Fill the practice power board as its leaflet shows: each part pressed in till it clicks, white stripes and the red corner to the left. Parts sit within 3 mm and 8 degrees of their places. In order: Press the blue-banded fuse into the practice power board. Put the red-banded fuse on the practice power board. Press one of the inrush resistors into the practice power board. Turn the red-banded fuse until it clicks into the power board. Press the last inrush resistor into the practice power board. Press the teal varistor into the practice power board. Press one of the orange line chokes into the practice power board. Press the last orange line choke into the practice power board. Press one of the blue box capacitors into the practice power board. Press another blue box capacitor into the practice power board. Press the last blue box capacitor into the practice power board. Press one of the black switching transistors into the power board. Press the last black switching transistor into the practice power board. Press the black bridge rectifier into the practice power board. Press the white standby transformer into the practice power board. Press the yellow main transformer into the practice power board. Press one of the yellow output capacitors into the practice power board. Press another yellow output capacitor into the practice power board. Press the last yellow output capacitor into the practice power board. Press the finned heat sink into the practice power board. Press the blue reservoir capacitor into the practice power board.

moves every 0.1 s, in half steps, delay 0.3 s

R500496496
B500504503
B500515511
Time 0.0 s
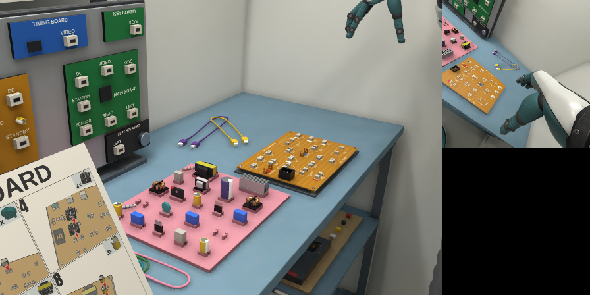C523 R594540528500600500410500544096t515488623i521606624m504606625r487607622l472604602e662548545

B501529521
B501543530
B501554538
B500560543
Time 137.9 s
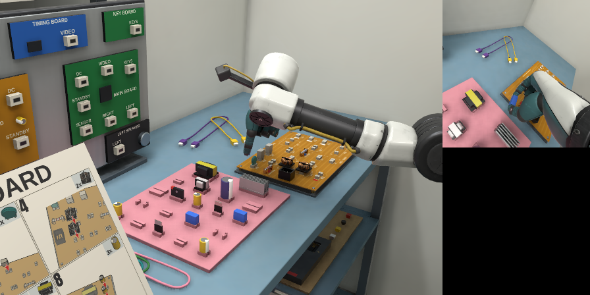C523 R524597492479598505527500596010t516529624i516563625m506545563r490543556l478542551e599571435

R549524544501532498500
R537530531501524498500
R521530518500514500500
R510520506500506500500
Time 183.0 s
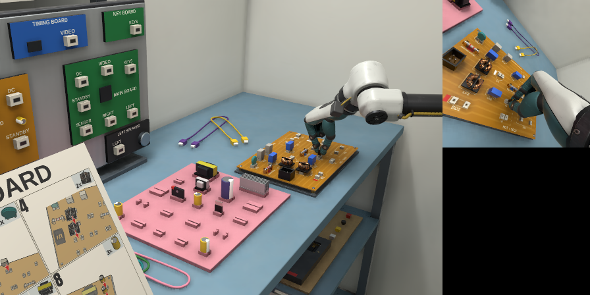C523 R567607515511598514424499565000t515537625i517551625m507545563r490543556l478542550e659560474

R498502496
R498506496
R500510497
R500512497
R500514497
R501514498
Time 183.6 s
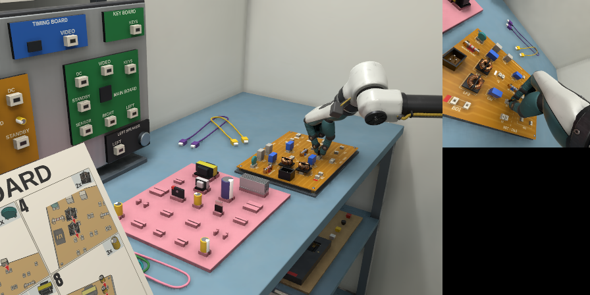C523 R566608515511598515424499565000t515537625i517551625m507545563r490543556l478542550e658561474

R501512498
hold
hold
R501504498
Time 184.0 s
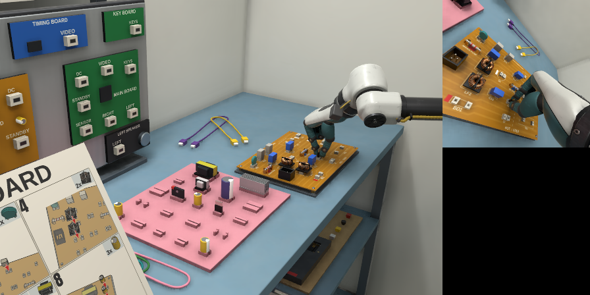C523 R566609514511598515424499565000t515537624i517551625m507545563r490543556l478542550e658562473

R501500498
R501496498
R501494498
hold
hold
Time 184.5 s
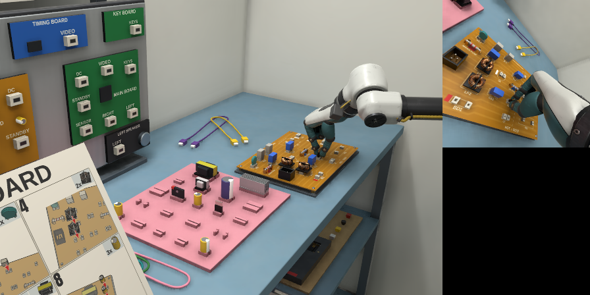C523 R566609514511598514424499565000t515537625i517551625m507545563r490543556l478542550e658561473

Rt503512496i501494498
Rt501504499i500498500
Rt500499500i500501500
Rt500497500i499503501
Rt500495500i499505501
